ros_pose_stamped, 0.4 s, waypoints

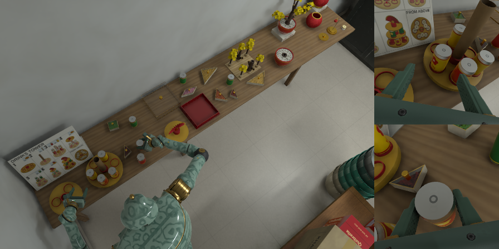R 547 -349 68, 66 37 -65, 48 -88 -1, 53. L 557 128 190, 54 -63 -55, -76 -65 0, 70. Base. Camera -123 7 1942, 25 -34 -91, -75 -66 4
right_pose: {position: {x: 0.5468, y: -0.3489, z: 0.0680}, orientation: {x: -0.881, y: -0.226, z: -0.403, w: 0.106}}
right_gripper: {position: 0.0526}
left_pose: {position: {x: 0.5572, y: 0.1284, z: 0.1902}, orientation: {x: 0.800, y: -0.368, z: 0.430, w: 0.199}}
left_gripper: {position: 0.0697}
base: {forward: 0.0000, left: 0.0000, turn_left: 0.000}

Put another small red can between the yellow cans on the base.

right_pose: {position: {x: 0.5468, y: -0.3489, z: 0.0880}, orientation: {x: -0.881, y: -0.225, z: -0.403, w: 0.105}}
right_gripper: {position: 0.0446}
left_pose: {position: {x: 0.5566, y: 0.1293, z: 0.1906}, orientation: {x: 0.800, y: -0.366, z: 0.432, w: 0.198}}
base: {forward: 0.0000, left: 0.0002, turn_left: 0.000}
